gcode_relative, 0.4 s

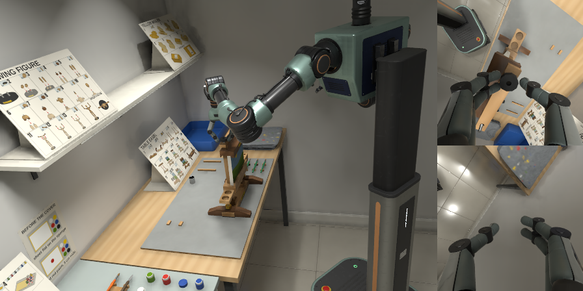R 553 -289 361, 43 -13 -89, 88 -14 45, 36, tips 0 -27 146, 12 26 146, -12 26 146. L 408 435 367, 0 1 -100, 45 89 1, 31, tips 0 25 145, 12 -24 146, -12 -24 146. Base. Camera -786 1166 992, 78 -46 -42, -56 -81 -15

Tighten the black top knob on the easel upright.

T1 G91 G1 X0.0 Y0.0 Z0.0 A0.0 B0.0 C0.0 S36.6
T2 G91 G1 X-0.4 Y0.5 Z0.0 A-0.3 B0.0 C47.6 S31.5
